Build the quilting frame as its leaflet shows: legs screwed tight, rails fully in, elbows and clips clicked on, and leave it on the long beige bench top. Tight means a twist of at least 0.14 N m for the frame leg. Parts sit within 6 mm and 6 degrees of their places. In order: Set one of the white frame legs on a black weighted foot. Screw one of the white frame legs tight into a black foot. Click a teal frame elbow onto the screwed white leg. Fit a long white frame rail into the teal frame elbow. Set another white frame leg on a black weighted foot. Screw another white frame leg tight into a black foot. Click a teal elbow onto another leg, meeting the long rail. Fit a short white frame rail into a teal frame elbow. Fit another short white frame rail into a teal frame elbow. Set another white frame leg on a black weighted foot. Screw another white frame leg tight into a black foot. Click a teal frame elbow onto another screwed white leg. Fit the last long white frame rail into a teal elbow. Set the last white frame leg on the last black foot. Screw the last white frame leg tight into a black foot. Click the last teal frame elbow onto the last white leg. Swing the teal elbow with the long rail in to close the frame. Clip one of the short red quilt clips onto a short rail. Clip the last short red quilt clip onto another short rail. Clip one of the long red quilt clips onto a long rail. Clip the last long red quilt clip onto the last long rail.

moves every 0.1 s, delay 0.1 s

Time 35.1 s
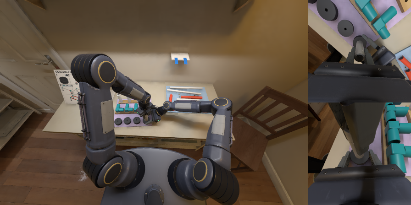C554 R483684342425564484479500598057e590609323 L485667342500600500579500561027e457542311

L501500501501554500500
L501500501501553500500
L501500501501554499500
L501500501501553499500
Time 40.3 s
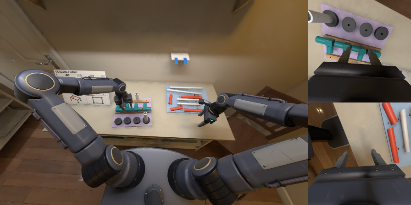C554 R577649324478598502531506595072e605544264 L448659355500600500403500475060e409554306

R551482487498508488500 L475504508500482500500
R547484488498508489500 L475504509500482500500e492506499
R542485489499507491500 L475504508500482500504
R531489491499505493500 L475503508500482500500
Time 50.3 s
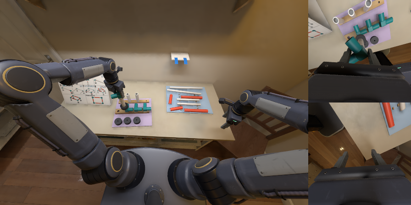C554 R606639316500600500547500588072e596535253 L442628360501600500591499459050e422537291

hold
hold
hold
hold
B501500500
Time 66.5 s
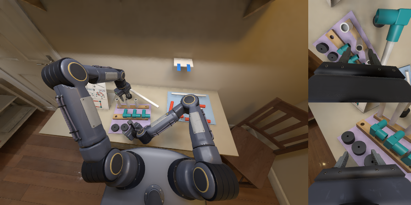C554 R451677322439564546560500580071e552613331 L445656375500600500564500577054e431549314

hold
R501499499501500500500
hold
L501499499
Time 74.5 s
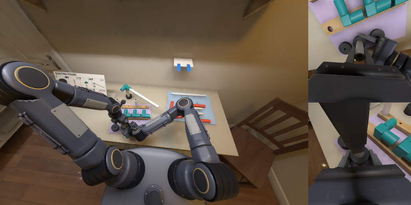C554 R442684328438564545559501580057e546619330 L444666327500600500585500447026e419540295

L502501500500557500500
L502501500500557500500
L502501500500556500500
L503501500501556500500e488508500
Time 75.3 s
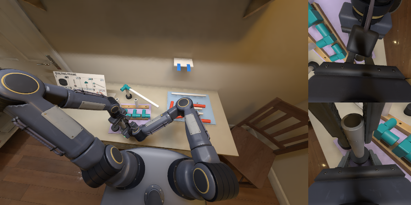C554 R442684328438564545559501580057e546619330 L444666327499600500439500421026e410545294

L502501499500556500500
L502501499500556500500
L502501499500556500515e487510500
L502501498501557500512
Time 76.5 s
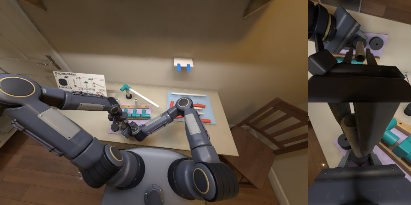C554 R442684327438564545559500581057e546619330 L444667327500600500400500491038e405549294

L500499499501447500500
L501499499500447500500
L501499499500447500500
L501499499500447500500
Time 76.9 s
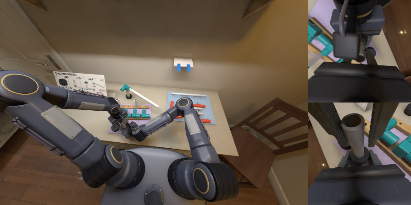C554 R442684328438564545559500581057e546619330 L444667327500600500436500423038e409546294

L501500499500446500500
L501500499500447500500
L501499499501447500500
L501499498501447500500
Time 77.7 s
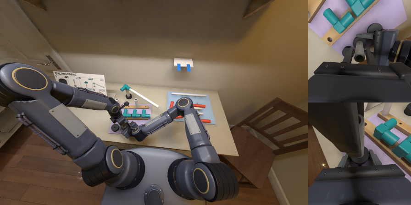C554 R442684328438564545559500581057e546619330 L444667327500600501577500436038e417541295

L501499499500446500500
L500499498500446500500
L501500499500447500500e508497502
L501500499500448500500
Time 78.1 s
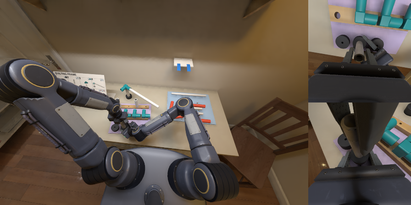C554 R442684328438564545559500581057e546619330 L444667327500600500599500511038e422539296

L501499499500448500500
L501499499501447500500
L501499499501447500500
L501500499500447499500
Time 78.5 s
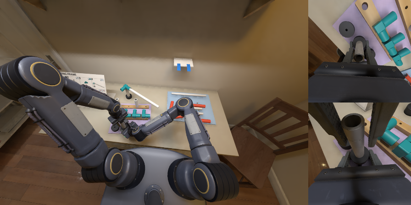C554 R442684328438564545559500581057e546619330 L444667327499600501563500577038e427537296

L501499499500447499480
L500499499500447500500
L501499499500451500500
L501499499500468500500e507499502
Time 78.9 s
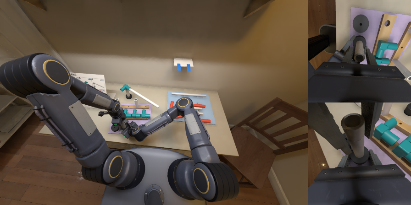C554 R442684328438564545559500581057e546619330 L444667327500600500489500599038e433536297

L501499499500493500500
L500500499500521500500
L500500499500542501500
L500500499501552501500
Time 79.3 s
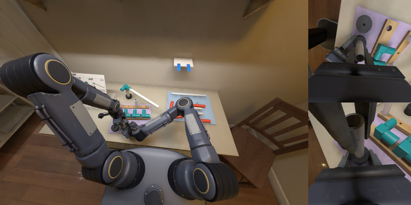C554 R442684328438564545559500581057e546619330 L444667327500600500493500600026e433536297

L500500499500553500500
L500500500500554500500
L501500500500555501500
L501500500501554501500e485505499
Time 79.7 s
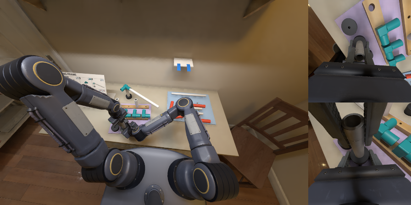C554 R442684328438564545559501581057e546619330 L444667327500600500565500576026e428537297

L501500500501554500500
L500500500500554500500
L501500500500553501500
L501500500501555500500
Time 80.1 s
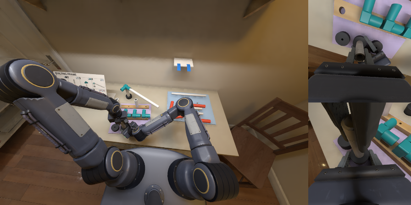C554 R442684328438564545559501581057e546619330 L444667326500600500600500507026e422539296

L501500500501554500500
L502500501500554500500
L502500501500553501500
L502500500501554500500
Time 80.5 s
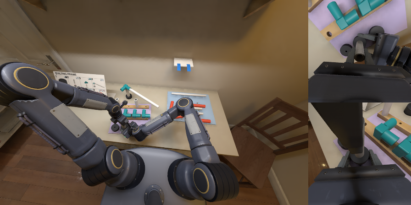C554 R442684328438564545559501581057e546619330 L444667327500600500575500434026e418541295

L502500500501554500500
L502500500501554500500
L502500500500553500500e487508500
L502500500500553500500
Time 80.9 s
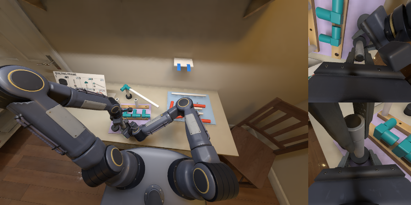C554 R442684328438564545559501580057e546619330 L444667327499600500507500400026e414543295

L502500499500554500500
L502500499501554500500
L502500499500550500500
L502500499500531500500
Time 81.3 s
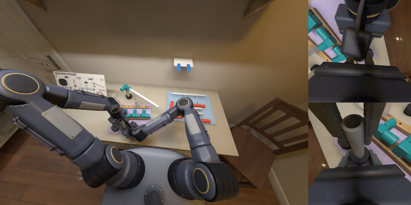C554 R442684328438564545559500581057e546619330 L444667327499600500434500425026e409546294

L502500499500512500500
hold
hold
L502500499500522500500
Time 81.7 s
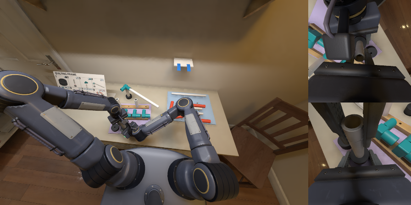C554 R442684328438564545559501581057e546619330 L444667327499600500421500438026e408546294

L502500499500544500500
L502500498500553500500e487509499
L501500498500554500514
L501500498500555500512
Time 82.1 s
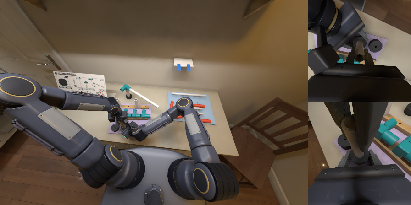C554 R442684327438564545559500581057e546619330 L444667327499600501400499494026e406548294

L501500499500550500500
L501500499500531500500
L501500499500511500500
L501499499
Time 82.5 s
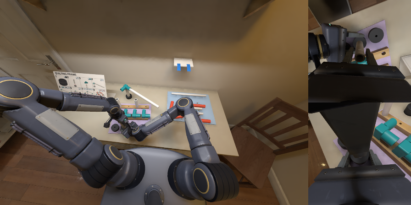C554 R442684327438564545559500581057e546619330 L444667327500600501413499549038e402551293

hold
hold
hold
L501499499500478500500
L501499499500456500500
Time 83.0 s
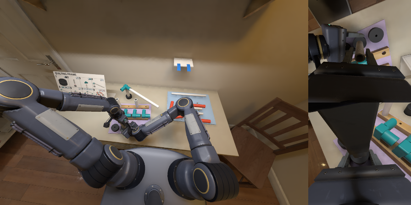C554 R442684327438564545559500581057e546619330 L444667327500600501412500547038e402551293

L501499499500448500500
L500499499500448500500
L500500499500448500500e506496501
L501499499501447500500
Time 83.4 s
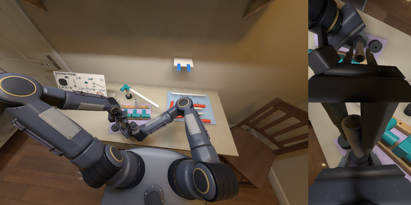C554 R442684328438564545559500581057e546619330 L444667327500600500404500473038e406548294

L501499499501446500500
L501499499500447500500
L501500499500447499500
L501499499500448500500
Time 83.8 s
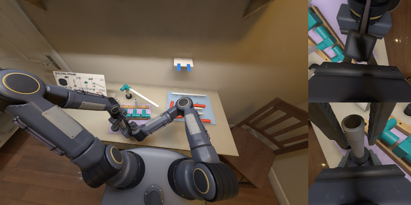C554 R442684328438564545559500581057e546618330 L444667327500600500453500412038e410545294

L500499498500448500500
L501499499500448500500e506496502
L501499499500448500500
L500499499500448500500
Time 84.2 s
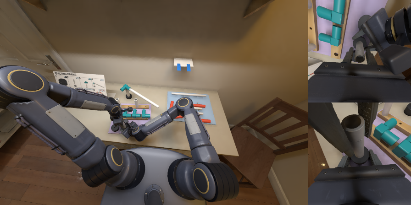C554 R442684328438564545559500581057e546619330 L444667327500600500529500404038e414543295

L501499499500447500500
L501500499500447500500
L501500499501447500500
L501499499501448500500
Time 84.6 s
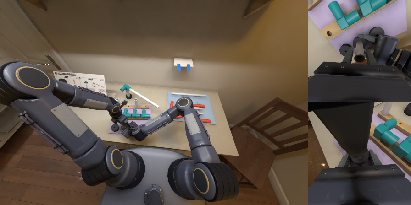C554 R442684327438564545559500581057e546619330 L444667327500600500588500453038e418541296

L501499499500447500500
L500499499500448499500
L501499499500447499500e508497501
L501499499500448500500
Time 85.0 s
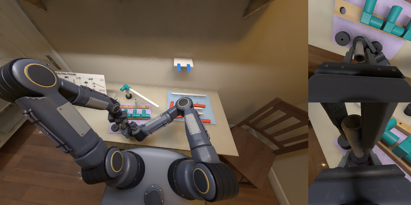C554 R442684327438564545559500581057e546619330 L444667327500600500596500529038e423539296

L501499499500447500500
L501499499500448500500
L501499499500448500500
L500500499500447500480
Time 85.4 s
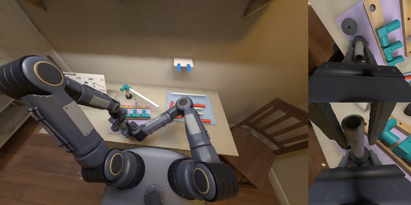C554 R442684328438564545559500581057e546619330 L444667327500600500546500589038e428537297

L500499499501448500500e511497502
L501499499501452500500
L501499498500470500500
L501500499500493500500
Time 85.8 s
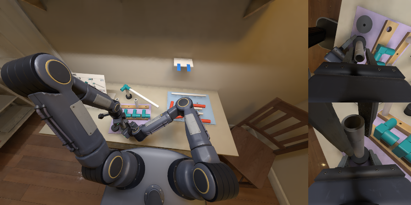C554 R442684328438564545559500581057e546619330 L444667327500600501476499597033e433536298

L501499499500520500500
L501499499500541500500
L501500499500552500500
L501500499500553500500
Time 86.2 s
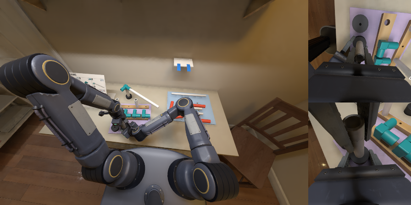C554 R442684327438564545559500581057e546619330 L444667327500600500512500599026e432536298

L501500499500553500500
L501500500500554500500
L501500500500553500500
L501500500500553500500e485506499
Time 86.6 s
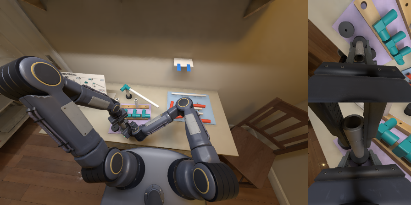C554 R442684328438564545559501581057e546619330 L444667327500600500580500560026e426538297

L501500500501552500500
L501500500501553500500
L501500500500552501500
L501500500500553501500
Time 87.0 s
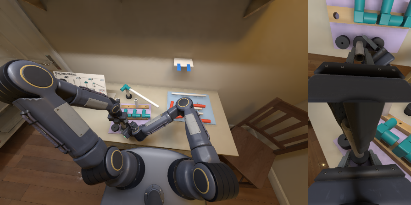C554 R442684328438564545559501581057e546619330 L444667327500600500599500487026e421540296

L501500500501553500500
L501500500501553500500
L502500500501553500500
L502500500500552500500e488507500
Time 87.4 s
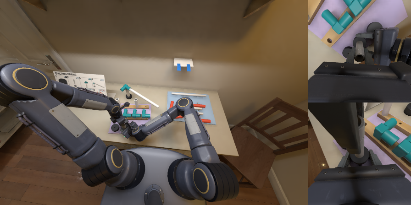C554 R442684328438564545559500581057e546619330 L444667327500600500560500420026e417542295

L502500500500553500500
L502500500501553500500
L502500499501553500500
L502500499501552500500
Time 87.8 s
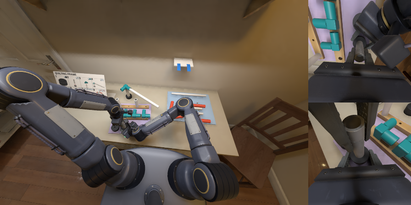C554 R443684328438564545559501580057e546619330 L444667327500600500486500401026e412544295

L502500499500553500500
L502500499500554500500e487509500
L502500499500553500500
L502500499500553500500
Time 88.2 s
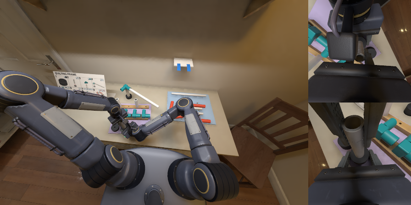C554 R442684327438564545559501581057e546619330 L444667327499600500420500440026e408547294

L502500499500553500500
L501500499500552500514
L501500499500553500512
L501500499500549500500
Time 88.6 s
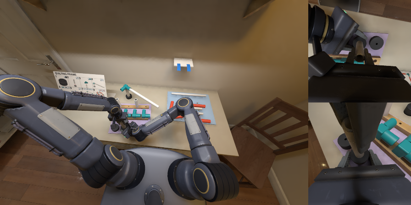C554 R442684328438564545559500581057e546619330 L444667327499600500401499514026e404550294

L501500499500531500500
L501500499500508500500
L501499499500479500500e500500500
L501499499501456500500
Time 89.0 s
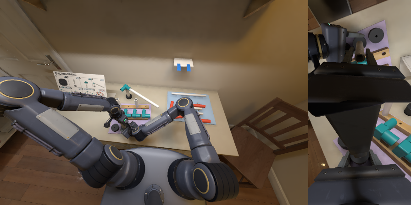C554 R442684327438564545559500581057e546619330 L444667327500600500411500545038e402551294

L500499499501446500500
L501499499500444500500
L501499499500445499500
L501499499500444499500
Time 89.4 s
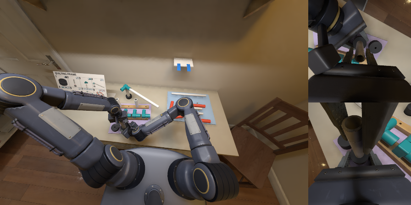C554 R442684328438564545559500581057e546619330 L444667327500600500405500468038e405549294

L501499498500445500500
L501499499500444500500e508495503
L501499499500443500500
L500499499500444500500
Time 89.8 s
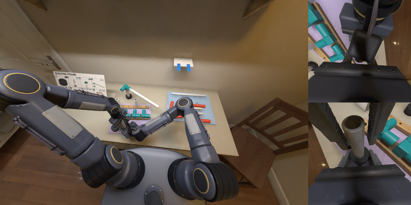C554 R442684327438564545559500581057e546619330 L444667327500600500459500409038e409546295

L501499499500444500500
L501499499500444500500
L500500499500445500500e508497502
L501500499500445500500
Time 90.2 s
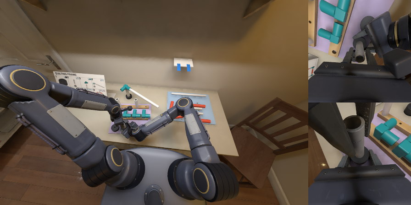C554 R442684328438564545559500581057e546619330 L444667327500600500540500409038e414543295

L501499499500444500500
L501499499500444500500
L501499499500445500500
L500499499500445500500
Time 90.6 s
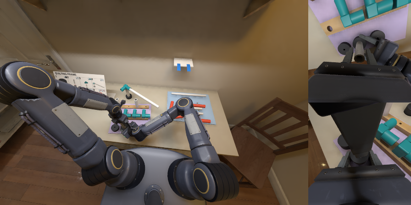C554 R442684327438564545559500581057e546619330 L444667327500600500595500468038e418541296

L501499499501445500500
L501499499500449500500e509497502
L501499499500468500500
L500500499500488500500
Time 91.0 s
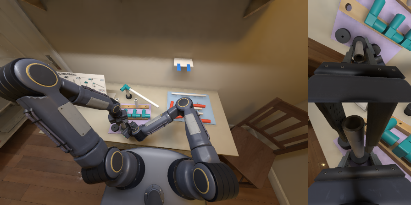C554 R442684327438564545559500581057e546619330 L444667327500600500591500542038e423539297

hold
hold
L501499499500478500500
L501499499500455500500
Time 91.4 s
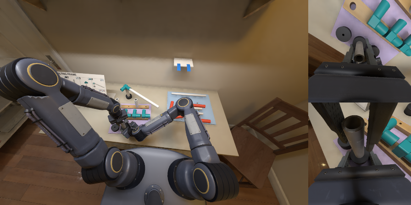C554 R442684327438564545559500581057e546619330 L444668327500600500587500550038e424539297

L501499499501446500500
L501499499501443500500
L501499498500443500500
L501499499500445500480e511498502
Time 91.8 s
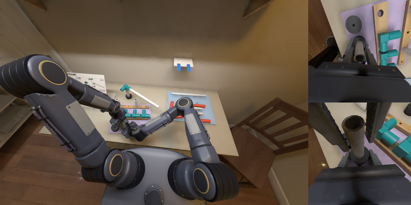C554 R442684328438564545559500581057e546619330 L444667327500600501523500597038e430537298

L500499499500446500500
L500499499500449500500
L501499499501467500500
L501500499501488500500
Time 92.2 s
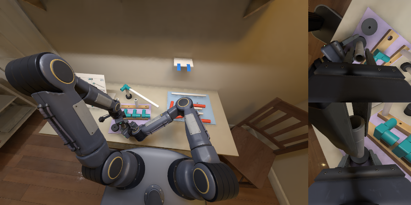C554 R442684327438564545559500581057e546619330 L444667327500600500450500587028e435536298

hold
hold
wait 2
L501500499500522500500
L501500499500544500500
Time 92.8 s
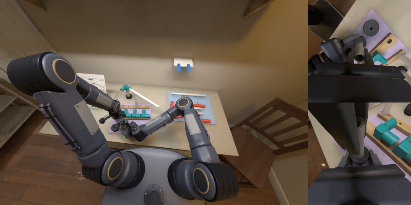C554 R442684328438564545559500581057e546619330 L444667327500600500446499584026e436536298

L501500499500554500500
L500500499500554500500
L500500499500553500500
L500500499500553500500
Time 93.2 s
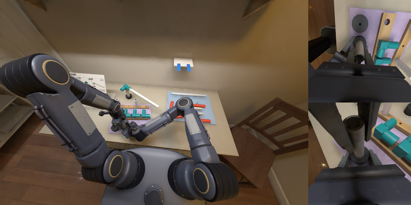C554 R442684328438564545559500581057e546619330 L444667327500600500514500599026e431537298

L501500500500553500500
L501500500500553501500e484506500
L501500500500553500500
L501500500500553500500
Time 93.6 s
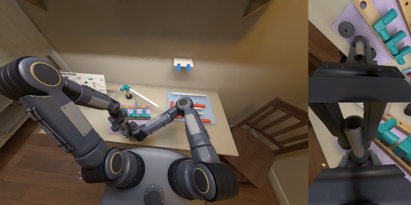C554 R442684328438564545559501581057e546619330 L444667327500600500580500560026e425539297

L501500500500554500500
L501500500500553501500
L501500500500553500500
L501500500501552500500
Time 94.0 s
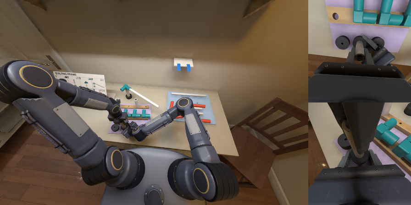C554 R442684328438564545559501581057e546619330 L444667327500600500599500485026e419541296

L501500500501553500500
L502500500500554501500
L502500500500553501500
L502500500501553500500
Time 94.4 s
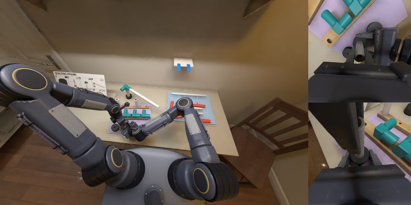C554 R443684328438564545560501580057e546619330 L444667327500600500559500420026e415543296

L502500499501555500500e487508500
L501500499500555500500
L500500499500553501500
L501500499501555501500
